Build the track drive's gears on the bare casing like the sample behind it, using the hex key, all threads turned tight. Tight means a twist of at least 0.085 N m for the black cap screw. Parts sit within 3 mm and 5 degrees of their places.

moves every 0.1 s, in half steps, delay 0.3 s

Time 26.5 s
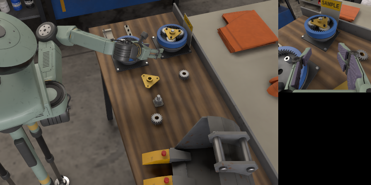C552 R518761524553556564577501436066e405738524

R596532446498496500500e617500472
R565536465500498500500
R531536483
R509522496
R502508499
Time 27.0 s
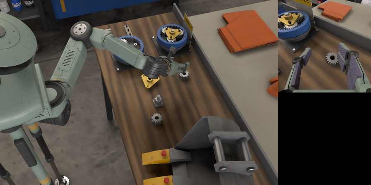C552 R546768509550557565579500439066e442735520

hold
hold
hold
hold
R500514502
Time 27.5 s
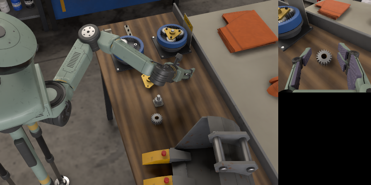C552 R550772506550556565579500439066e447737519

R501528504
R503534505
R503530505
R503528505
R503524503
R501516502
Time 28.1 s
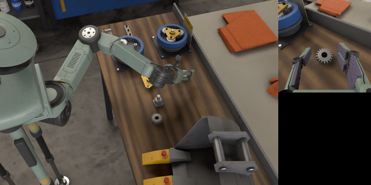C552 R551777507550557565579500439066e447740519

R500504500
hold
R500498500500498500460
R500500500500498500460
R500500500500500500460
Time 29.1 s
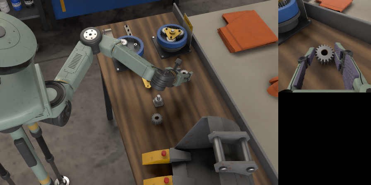C552 R551782508550557566580500439048e447742520

hold
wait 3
R500476500
R497450503500498500500
R480426515495484503500
R462418527490470506500
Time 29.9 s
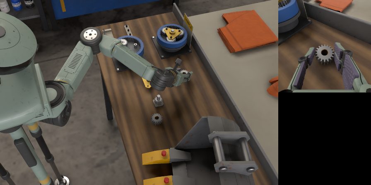C552 R551782508550557566580500439048e447742520

R452418535488462505500
R447426536491458504500
R457446530495464503500
R472464520497474503500
R485482511
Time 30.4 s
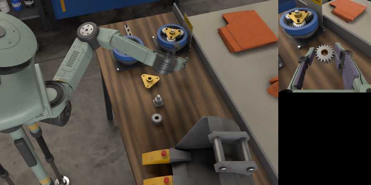C552 R544764513536562570589499455048e446734518

R493492502500496500500
hold
hold
B499501500
B491503500
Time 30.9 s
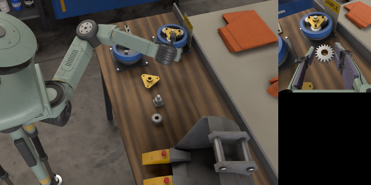C552 R537756517521565573596500473048e447729516

B478507500
B463512501
B452515501
R498498501 B448517501
B452516500
B460513500
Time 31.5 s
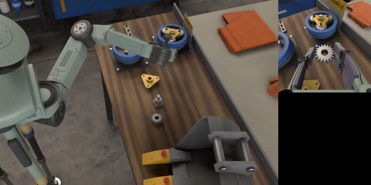C552 R529756517521565573596500473048e438729516

B473508500
B489503501
hold
hold
hold
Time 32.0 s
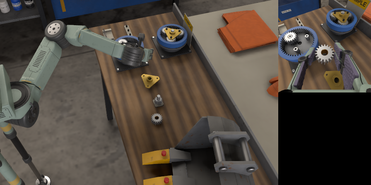C552 R504756516521565573596499473048e414729515

hold
hold
hold
R480496511500484500500e498480493
R460494527501468502500e497464487
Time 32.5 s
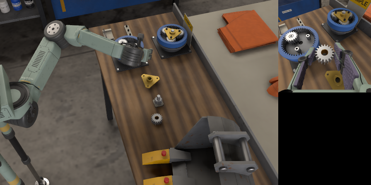C552 R504756516521565573596500473048e413729515

R440496540505450503500e500464485
R428500547510440503500e501454480
R430504546514442502500e499440471
R438508540515450500500e500442469
R460518525510470501500e503470482
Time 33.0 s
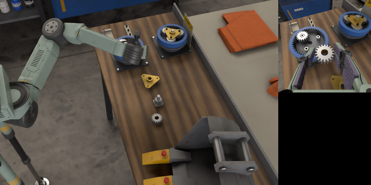C552 R496756522504564577600501494048e413724513

R483524510504488501500
R498518501502496501500
hold
hold
hold
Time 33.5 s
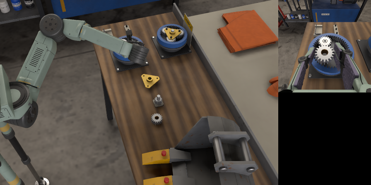C552 R483759530476557579596500529048e413714508

R500502500500502500500
R502506501
R502506501500502500500
R502504501
R500504500
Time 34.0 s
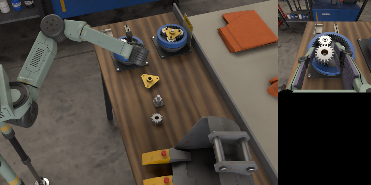C552 R484761530476556579596500529048e413715509

hold
R500504500
R500506500
R500508500
R500508500
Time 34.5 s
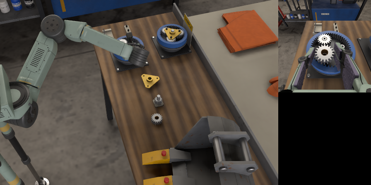C552 R484762530476556579596500529048e414716509

R501508498
R501508498
hold
R500502500
hold
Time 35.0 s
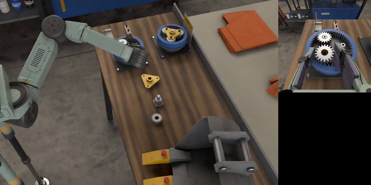C552 R484764530476556579596500529048e414717509

hold
hold
R498500499500500500510
R498500499500500500507
hold
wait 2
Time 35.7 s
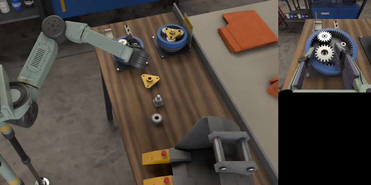C552 R484765530476556579596500529050e414717509

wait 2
R503474497498504501500
R506450485493510502503
R516456446476532506500
R527482406460556510505
R533494382454572511500
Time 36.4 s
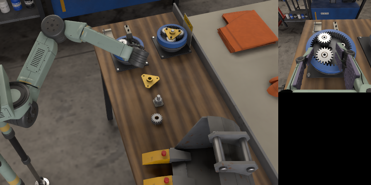C552 R484763530477557579596501528055e413716509

R535500375457580507503
R537506375465584501500
R537508373472588497500e482548530
R537510373480590489500
R538514371488590482504
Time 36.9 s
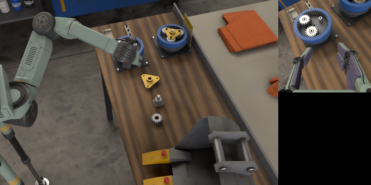C552 R492758503513580558595508468063e406714511

R535516373496588474500
R535518373504586470500
R533520381510580463500
R531520388514572460500
R523516413512554468500
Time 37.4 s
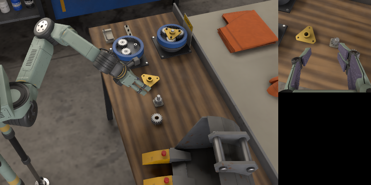C552 R501761470557579521542494410067e403728518

R516512438508536477500
R509508467504520486500
R503504488
hold
hold
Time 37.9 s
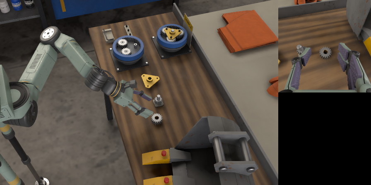C552 R508765447580560494493500400067e405742521

hold
hold
hold
R502500501
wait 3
B502502500
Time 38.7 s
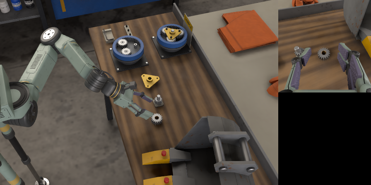C552 R508765447580559493492500400067e405744522

B504507500
B508516500
B513524500
B516531500
B518535500
B519538500
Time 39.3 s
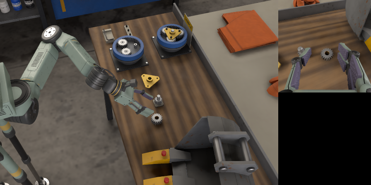C552 R509765451580559493492500400067e406744525

B520538500
B519537500
B518533500
B515527500
B511520500
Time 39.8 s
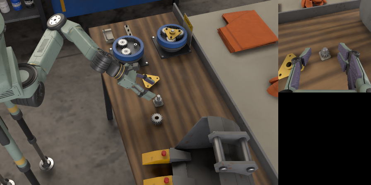C552 R511765473580559493492500400067e408744546

B506512500
hold
hold
hold
hold
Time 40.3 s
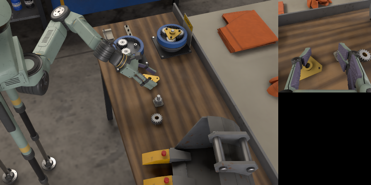C552 R513765486580559493491500400067e410744561

hold
hold
R500500477
R502500451
R504500422
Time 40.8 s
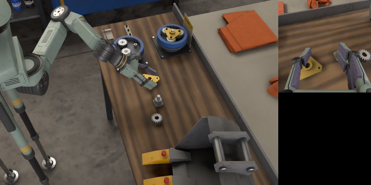C552 R513765485580559493492500400067e410744560

R504504406
R502508397
R502512395
R503516402
R502520412
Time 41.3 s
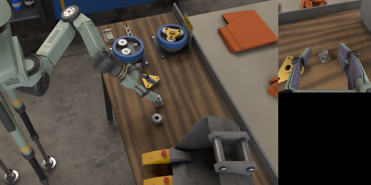C552 R514765468580559493492500400067e424740555

R501526447e546492458
R500530477
R499520496
R498508499500500500500
hold
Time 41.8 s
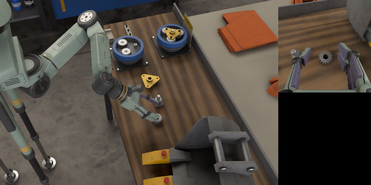C552 R514770447580559493492500400067e445735540

hold
hold
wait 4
R503512497
R507526496
R509534498
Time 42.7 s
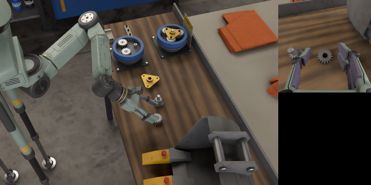C552 R514773447580559493492500400067e445736539

R506532500
R504528499
R502524499
R502514499
hold
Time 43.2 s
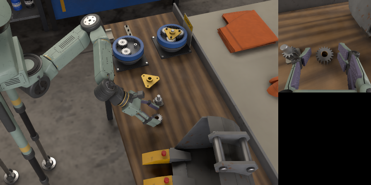C552 R516779446580559493492500400067e447739539

hold
R500500500500500500460
R500500500500500500460
R500500500500500500460
R500500500502500501460
R500500500502500501460
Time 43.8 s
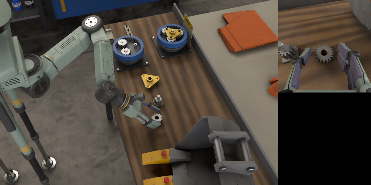C552 R516782446580559493492500400067e448741538

R500500500500500500460
R500500500500500500490
R500500500500500500490
R500500500500500500490
hold
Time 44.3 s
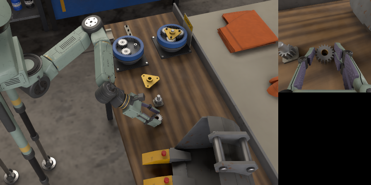C552 R516782446580559494492500400048e448741538

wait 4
R499472504
R497444512
R491426543500498500500
R483424574501496498500
R477424597501494498500e405478564
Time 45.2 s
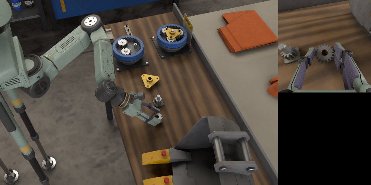C552 R516778447580559494492500400048e447740538

R475430603500494500500e398486560
R476436609500494500500e392498557
R475444613500494500500
R473450619500492500500
R473460621500492500500
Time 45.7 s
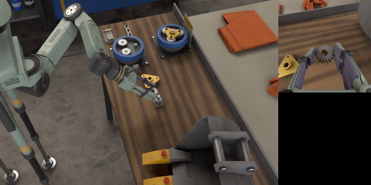C552 R511759468580560497496500400048e428734551

R474470623501492498500
R474480623501492498500
R472492625500492500500
R469504628500494500500
R470514624500494500500
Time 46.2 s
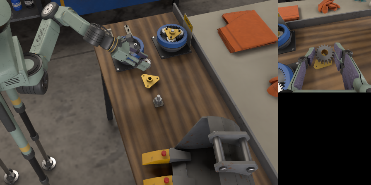C552 R503749500581559501502500400048e400740562

R471524619500492500500
R475530611501492498500
R477534597501494498500
R486536562
R493534527
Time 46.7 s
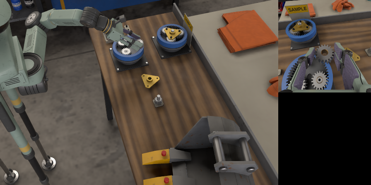C552 R496751529580559506507500400048e376755564

R498522508
hold
R501500498
hold
hold
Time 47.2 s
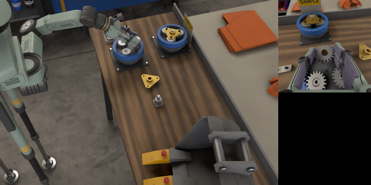C552 R493760544581559508510500400048e367766562

hold
R498500499
R496506499500498500500
R496508499
R498508499
R498504499
R498504499
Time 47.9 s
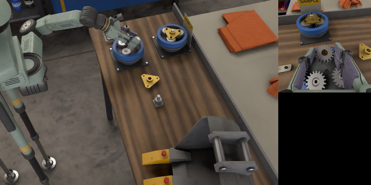C552 R493760544580559508510500401048e367766562

hold
R500504500
R500506500
R500508500
R500510500
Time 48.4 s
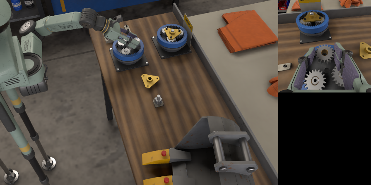C552 R492762544580559509510500401048e366767562

R500498500500500500500
hold
hold
hold
hold
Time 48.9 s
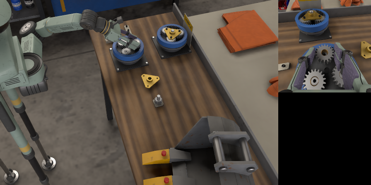C552 R492763544581559509510500401048e366768562

hold
R499490498499500502500
R499484498
R501486498
R500494500
hold
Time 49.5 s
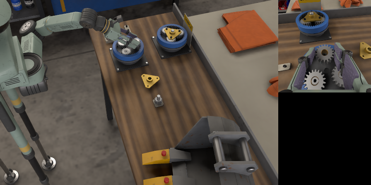C552 R492761544580559508510500401048e366767562

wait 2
R500502500
R500506500499498502500
R500506500
R500504500
hold
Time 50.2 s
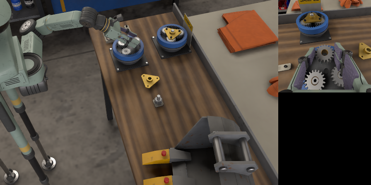C552 R492761543580559509510500401048e367766562

R498504499
R498506499
R500508500
R500510500
R500498500500500500500
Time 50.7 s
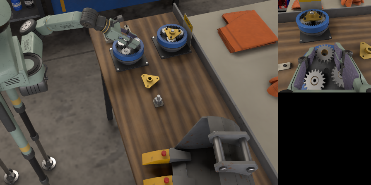C552 R492762544579560509511500401048e367766562

R498492499500500500500
hold
hold
hold
hold
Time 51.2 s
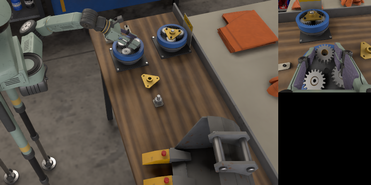C552 R492763544580560509511500401048e367766562

R500492500498502501500
R500486500
R500486500
hold
hold
hold
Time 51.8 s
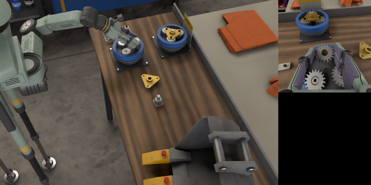C552 R492761544579561508511499401048e367766562

R500502500
R500504500499500502500
R500506500
R500504500
R500504500
hold
